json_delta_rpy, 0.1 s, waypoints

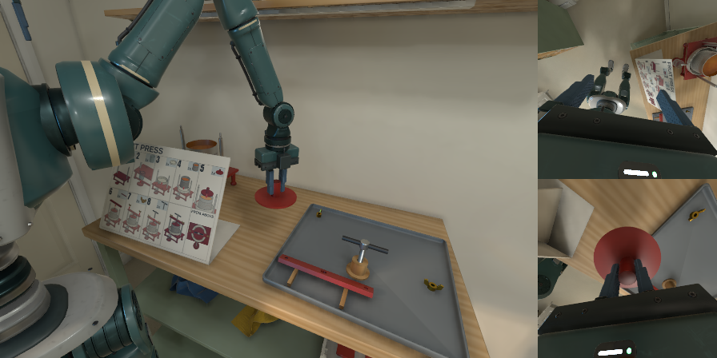R -5 -575 186, -1 0 -100, -14 -99 0, 26. L 411 -66 553, 0 0 -100, 0 -100 0, 110. Base. Camera -478 -198 522, 72 -53 -45, -59 -81 2

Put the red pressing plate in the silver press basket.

{"right": {"position": {"x": 63.3, "y": 0.0, "z": 13.5}, "rotation": {"roll": 0.0, "pitch": 0.0, "yaw": -1.3}, "grip": 0.00}, "left": {"position": {"x": -0.1, "y": 0.6, "z": -0.4}, "rotation": {"roll": -0.1, "pitch": 0.1, "yaw": 0.0}}, "base": {"forward": -0.4, "left": -0.2, "turn_left": 0.0}}
